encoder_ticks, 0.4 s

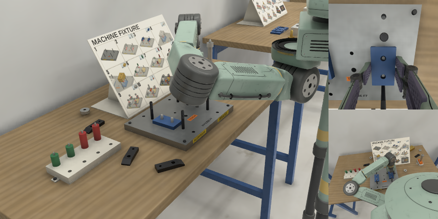R joints -57 103 72 132 67 94 -61, 549 -72 63, 0 0 -100, -30 -96 0, 48. Torso joints 606. Base. Camera 241 1002 581, 32 -83 -45, -94 -33 -6
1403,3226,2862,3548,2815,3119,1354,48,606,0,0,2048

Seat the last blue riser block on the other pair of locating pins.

1403,3220,2876,3555,2828,3110,1352,40,606,0,0,2048
